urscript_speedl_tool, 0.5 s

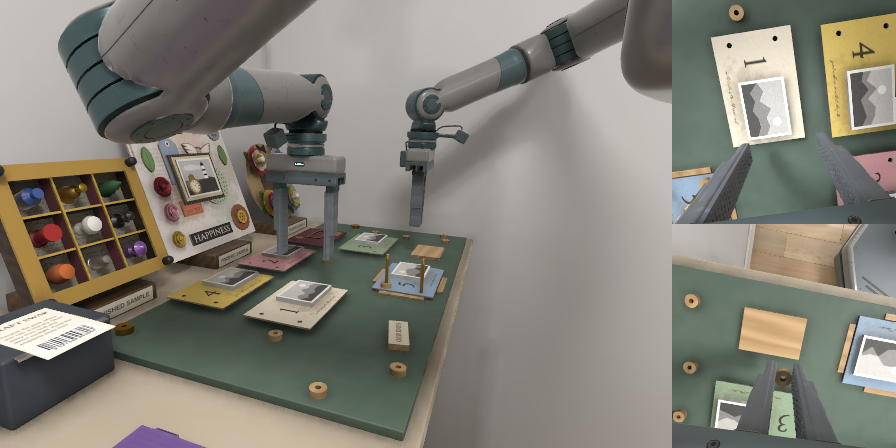R 192 198 946, -1 100 0, -32 0 -95, 19. L -49 207 706, 0 100 0, -93 1 36, 78. Base. Camera 295, 1 22 98, 100 -3 0

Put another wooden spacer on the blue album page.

speedl(in_tool([0.007, 0.235, -0.011, 0.00, 0.00, -1.43]), a=5) # right
rq_move(229) # right
speedl(in_tool([0.087, 0.183, 0.044, 0.00, 0.00, 0.00]), a=5) # left
rq_move(99) # left
set_base([0.000, 0.000, 0.000])
